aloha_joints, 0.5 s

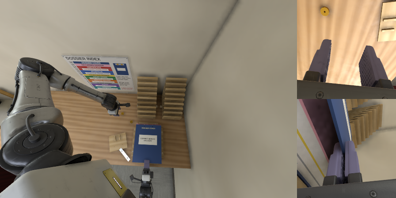R joints -34 -1 -21 72 -30 48 -83, 152 8 88, 77 63 -1, 0 1 100, 2. L joints 61 82 -115 126 49 -52 9, 249 400 239, 0 0 -100, -78 -63 0, 44. Torso joints 600. Base. Head 42 62. Camera 208 43 950, 35 31 -88, 67 -74 0
[1.070, 1.427, -2.009, 2.196, 0.851, -0.913, 0.152, 0.47, -0.589, -0.026, -0.369, 1.255, -0.518, 0.840, -1.451, 0.03, 0.600, 0.000, 0.000, 0.000, 0.732, 1.081]

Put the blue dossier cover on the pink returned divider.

[1.069, 1.424, -2.009, 2.193, 0.851, -0.911, 0.152, 0.47, -0.572, -0.040, -0.378, 1.259, -0.534, 0.767, -1.442, 0.01, 0.600, 0.000, 0.000, 0.000, 0.731, 1.081]
